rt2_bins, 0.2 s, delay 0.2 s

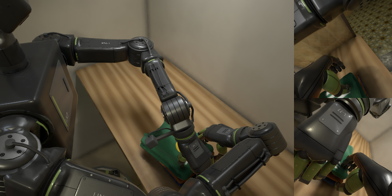R 523 -136 70, -4 8 -100, -47 88 9, 46, tips 15 16 124, 21 78 125, 4 78 125, -13 78 122, -28 80 109. L 431 -199 73, -3 8 -100, -48 87 9, 46, tips 15 -16 125, 21 -77 125, 4 -78 125, -12 -78 122, -28 -81 110. Base. Camera 275 -462 661, 11 73 -68, 98 -19 -5

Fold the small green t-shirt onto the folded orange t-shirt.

0 128 128 138 128 128 128 0 127 124 127 128 128 128 128 133 126 128 129 128 128 128 128 128 129 138 128 128 128 0 127 132 127 128 127 127 128 123 127 128 126 127 128 128 128 128 128 128
